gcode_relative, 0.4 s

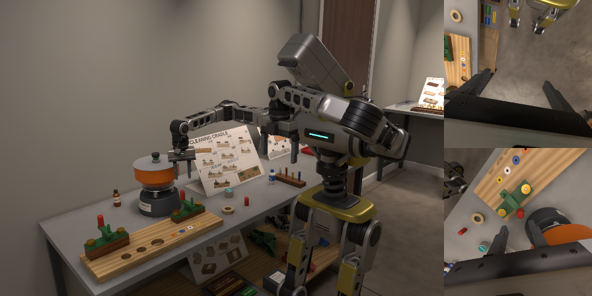R 346 -494 205, 0 0 -100, 86 -50 0, 43. L 278 -37 391, 0 0 -100, 0 100 0, 110. Base. Camera 1123 657 773, -62 -72 -31, -75 66 -3

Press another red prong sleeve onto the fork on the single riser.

M100 (base) -53.5 0.0 -0.1
